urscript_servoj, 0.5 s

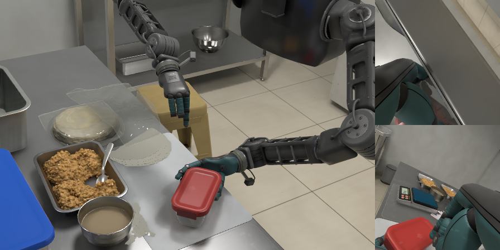R joints 87 41 -100 115 58 -22 36, 486 48 193, 11 39 -92, 50 78 39, 0, tips 21 44 80, 17 47 124, 6 44 75, -10 40 67. L joints 59 40 -117 109 -49 -81 33, 511 152 39, 87 49 -3, -49 87 -1, 73, tips 18 -8 127, 25 -96 126, 2 -97 130, -13 -116 119. Torso joints 299. Camera 1280 856 918, -59 -60 -54, -73 68 5
servoj([1.5205, 0.7227, -1.7461, 2.0036, 1.0131, -0.3885, 0.6229]) # right
rq_move(255) # right
set_thumb([0.021, 0.044, 0.080]) # right
set_index([0.017, 0.047, 0.124]) # right
set_middle([0.006, 0.044, 0.075]) # right
set_ring([-0.010, 0.040, 0.067]) # right
servoj([1.0221, 0.6971, -2.0437, 1.8971, -0.8488, -1.4209, 0.5789]) # left
rq_move(61) # left
set_thumb([0.018, -0.008, 0.127]) # left
set_index([0.025, -0.096, 0.126]) # left
set_middle([0.002, -0.097, 0.130]) # left
set_ring([-0.013, -0.116, 0.119]) # left
set_torso([0.299])

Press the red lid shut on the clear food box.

set_thumb([0.022, 0.045, 0.080]) # right
set_index([0.017, 0.048, 0.125]) # right
set_middle([0.006, 0.043, 0.074]) # right
set_ring([-0.010, 0.040, 0.066]) # right
servoj([1.0121, 0.6886, -2.0453, 1.8783, -0.8598, -1.4231, 0.5866]) # left
rq_move(89) # left
set_thumb([0.019, -0.008, 0.127]) # left
set_index([0.025, -0.095, 0.126]) # left
set_middle([0.002, -0.096, 0.130]) # left
